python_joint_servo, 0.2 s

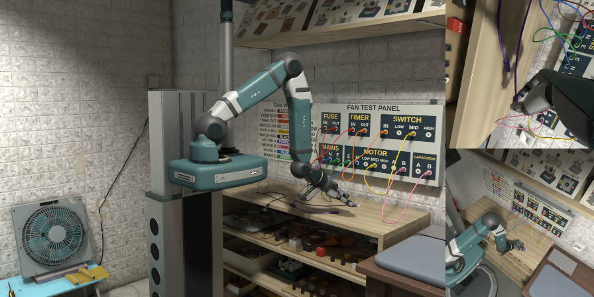R joints -67 47 130 -57 -76, 292 462 53, 78 33 -53, -47 87 -14, 0, tips 15 37 125, 16 59 126, 7 44 64. Torso joints 660. Base. Camera 1095 -803 457, -76 63 -14, 64 77 -1
arm.servo_j([-1.161, 0.825, 2.272, -0.989, -1.325])
arm.gripper.move(0.000)
arm.move_thumb(0.015, 0.037, 0.125)
arm.move_index(0.016, 0.059, 0.126)
arm.move_middle(0.007, 0.044, 0.064)
torso.move(0.660)
base.move(0.000, 0.000, 0.000)

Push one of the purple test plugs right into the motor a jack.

arm.servo_j([-1.166, 0.772, 2.283, -0.903, -1.458])
arm.move_thumb(0.016, 0.044, 0.122)
arm.move_index(0.017, 0.051, 0.124)
arm.move_middle(0.006, 0.044, 0.064)
